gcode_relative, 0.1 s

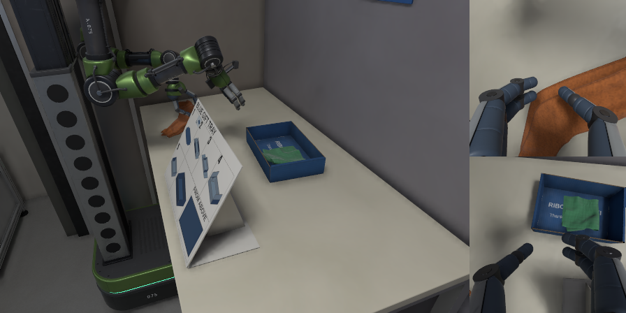R 462 -225 201, 50 0 -87, 16 -98 9, 42, tips 0 -30 145, 12 29 147, -12 29 146. L 345 81 68, 51 -15 -85, -85 -24 -47, 31, tips 0 25 145, 12 -23 147, -12 -23 147. Base. Camera 156 -1223 625, 24 81 -53, 95 -30 -4

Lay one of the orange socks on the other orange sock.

T1 G91 G1 X0.0 Y0.0 Z0.0 A0.0 B0.0 C0.0 S42.9
T2 G91 G1 X-9.0 Y-4.9 Z-0.2 A-0.9 B2.5 C2.9 S30.8
